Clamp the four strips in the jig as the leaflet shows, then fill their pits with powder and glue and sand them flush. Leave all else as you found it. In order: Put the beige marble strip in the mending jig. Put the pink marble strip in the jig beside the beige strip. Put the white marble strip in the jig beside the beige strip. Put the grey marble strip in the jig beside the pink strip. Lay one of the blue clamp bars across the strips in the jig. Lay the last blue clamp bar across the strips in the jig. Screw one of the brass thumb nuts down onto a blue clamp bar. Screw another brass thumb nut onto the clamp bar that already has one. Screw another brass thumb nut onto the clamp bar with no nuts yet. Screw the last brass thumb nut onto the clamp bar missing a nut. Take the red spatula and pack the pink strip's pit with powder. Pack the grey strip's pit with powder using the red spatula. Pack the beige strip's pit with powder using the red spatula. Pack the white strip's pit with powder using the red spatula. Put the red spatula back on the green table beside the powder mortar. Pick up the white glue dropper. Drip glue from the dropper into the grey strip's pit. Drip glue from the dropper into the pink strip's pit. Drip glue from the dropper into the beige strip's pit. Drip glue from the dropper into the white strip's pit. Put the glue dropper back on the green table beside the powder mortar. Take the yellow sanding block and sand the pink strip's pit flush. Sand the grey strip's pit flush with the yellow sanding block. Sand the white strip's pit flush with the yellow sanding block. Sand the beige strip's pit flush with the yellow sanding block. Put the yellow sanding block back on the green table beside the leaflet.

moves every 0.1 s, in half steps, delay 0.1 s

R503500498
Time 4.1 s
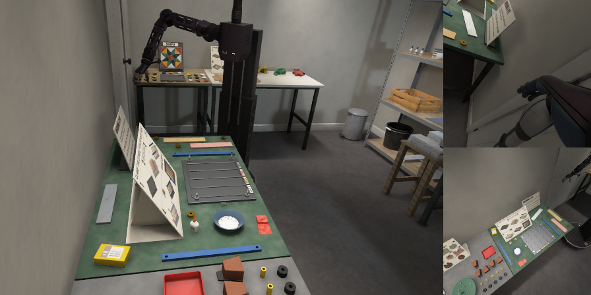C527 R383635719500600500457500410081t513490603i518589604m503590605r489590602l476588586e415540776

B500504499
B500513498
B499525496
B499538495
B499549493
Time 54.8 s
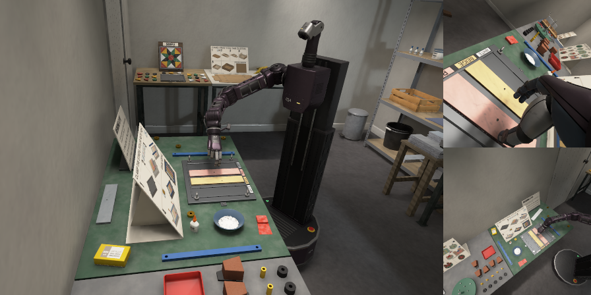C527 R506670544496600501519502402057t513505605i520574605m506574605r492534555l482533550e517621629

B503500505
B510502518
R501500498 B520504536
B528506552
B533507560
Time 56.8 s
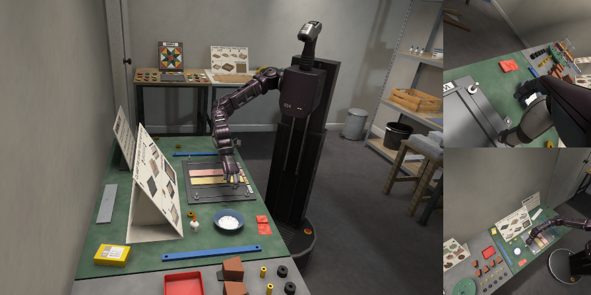C527 R522670499496600500543502410057t513505605i520574605m506574605r492534555l482533550e511621586

R472474525500524500500
R464468535500532500500t500497500i500503500m500503500
R454466542500538500500
R447468548499538498500
R434472558499538498500
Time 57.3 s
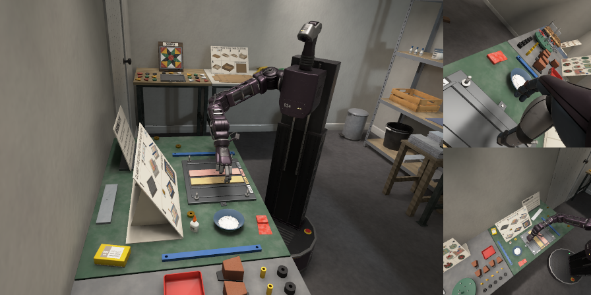C527 R514664506496600500522501402063t513502605i520577605m506577605r492534555l482533550e505619594

R425478566502536499500
R421482571502534499500
R420486573500532500500
R417490572500532500500
R417494572500530500500e484478567
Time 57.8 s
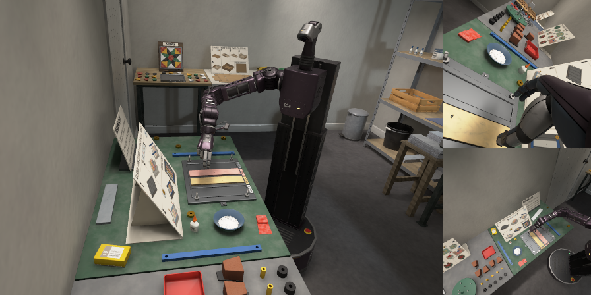C527 R492658525497600501488501401064t513501605i520577605m506577605r492534555l482533550e497615616

R417496572500530500500
R418496574500528500500
R418500574500530500500
R417504572500530500500
R417508572500530500500
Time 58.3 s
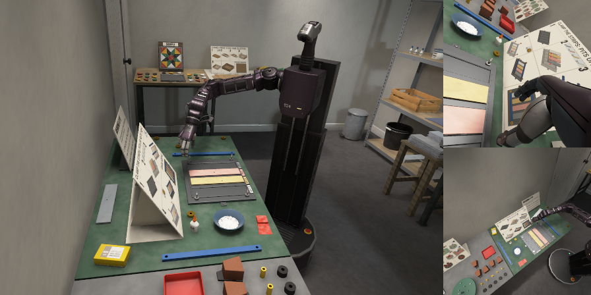C527 R473658541498600501465500406064t513501605i520577605m506577605r492534555l482533550e496611628

R419510571500530500500
R420512573500530500500
R419516571500532500500
R419522571500534500500
R423528567500536500500
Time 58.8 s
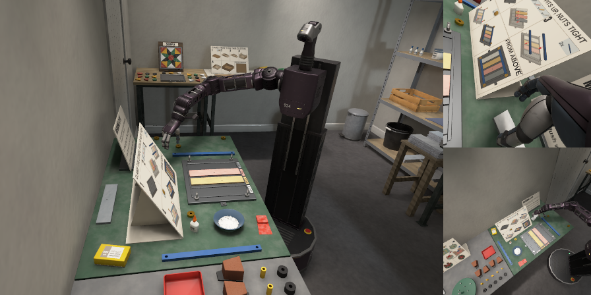C527 R449661562500600501438501421064t513501605i520577605m506577605r492534555l482533550e496609638

R433534560498538501500
R442538552498538501500
R453540543500536500500e501512486
R462538533501534502500e501510482
R473532524501526502500
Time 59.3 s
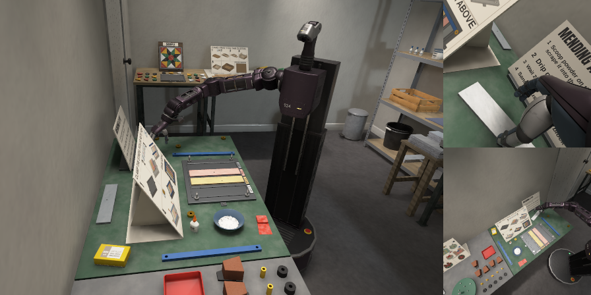C527 R433671576501600500416501445064t513501605i520577605m506577605r492534555l482533550e497612636

R483520517500518503500
R492510509
hold
R503498500500502500500
hold
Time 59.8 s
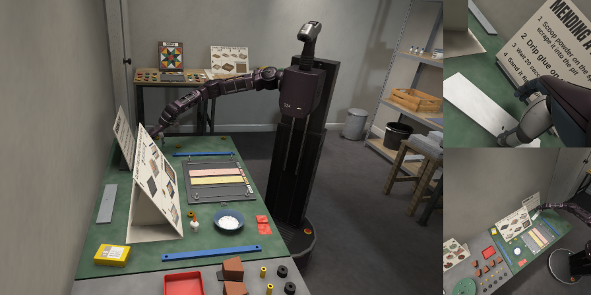C527 R429675579500600500411500455064t513501605i520577605m506577605r492534555l482533550e497613635

hold
hold
R503518497
R503538497
R503554497
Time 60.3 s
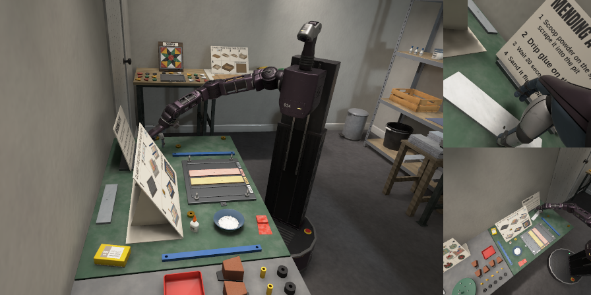C527 R429677579500600500410500455064t513501605i520577605m506577605r492534555l482533550e497614634

R503554497
R503544497
R503528500
R503512500
hold
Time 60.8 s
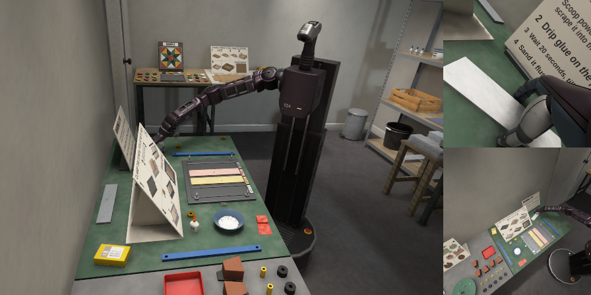C527 R429688578500600500411500455064t513501605i520577605m506577605r492534555l482533550e499620628

hold
Rt500504500i500496500m500495500
hold
Ri500496500
Rt500504500i500495500m500495500
Rm500495500
